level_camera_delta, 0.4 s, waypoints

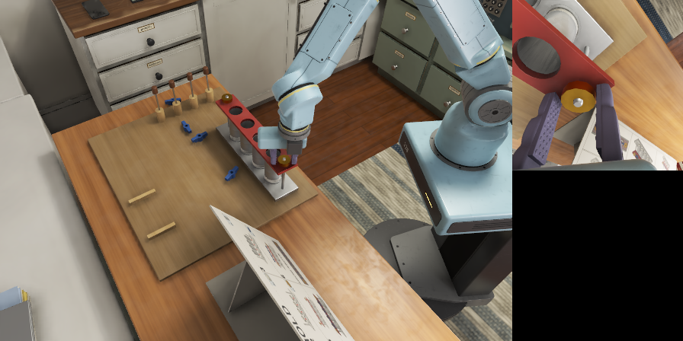R 70 707 633, -1 100 0, 100 1 1, 36. Camera 1703, -1 76 65, 100 2 0

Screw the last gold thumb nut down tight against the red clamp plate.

R498500509500439500500
